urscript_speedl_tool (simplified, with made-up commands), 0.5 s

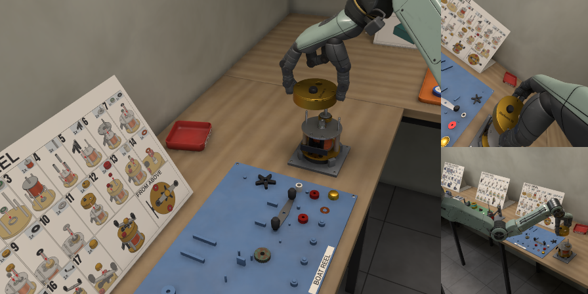R 162 443 778, 0 100 -1, -88 0 47, 83, tips 20 5 149, 31 107 150, 8 107 150, -13 51 67. Base. Camera 635, -5 60 80, 100 8 0

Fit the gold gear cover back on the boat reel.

speedl(in_tool([-0.054, -0.019, 0.041, 0.00, 0.00, 0.00]), a=5)
rq_move(104)
set_thumb([0.000, 0.000, 0.000])
set_index([0.000, 0.000, 0.000])
set_middle([0.000, 0.000, 0.000])
set_ring([0.000, 0.000, 0.000])
set_base([0.000, 0.000, 0.000])
